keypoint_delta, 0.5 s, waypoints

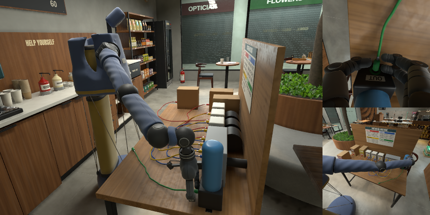R 100 605 642, 13 99 3, 20 -5 98, 21, tips 0 -22 158, 15 20 160, -15 23 160. Base. Camera 637, -2 34 94, 100 5 0

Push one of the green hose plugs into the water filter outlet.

R491504512510495486508501477t500500500i500500500m500497500 B500500500
